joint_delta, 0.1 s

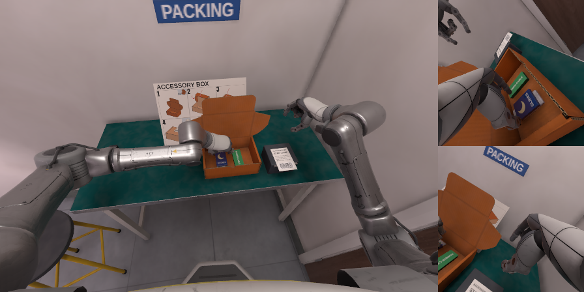R joints 13 33 -1 130 37 -75 19, 604 -295 237, 32 23 -92, 90 21 37, 32, tips 13 18 134, 16 84 136, 7 47 80, -11 43 71. L joints 53 34 -76 106 40 -43 -2, 599 -39 62, 35 0 -94, -7 100 -2, 38, tips 12 -13 134, 16 -87 136, 7 -47 80, -11 -43 71. Torso joints 799. Base. Head -3 50. Camera 133 -6 673, 64 -3 -77, -5 -100 0

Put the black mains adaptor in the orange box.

R500500500500500500500500t500500500m500500500r500500500 L524544515548538483504498t500499500i500503500m500500500r500500500 B500500500 E499500
